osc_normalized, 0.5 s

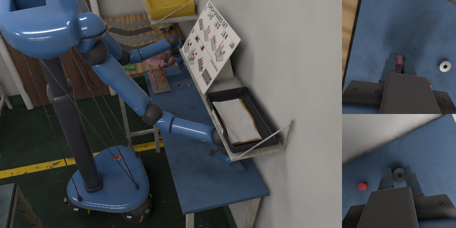R 598 -621 27, 46 -19 -87, -38 -92 0, 29. L 635 211 46, 27 1 -96, 5 -100 0, 18. Base. Camera 18 -1366 1196, 23 70 -68, 94 -35 -4

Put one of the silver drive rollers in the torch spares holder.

[-0.388, 0.366, 0.081, 0.008, -0.004, 0.195, 0.49, -0.250, 0.022, 0.247, -0.004, -0.016, -0.052, 0.73, 0.000, 0.000, 0.000]
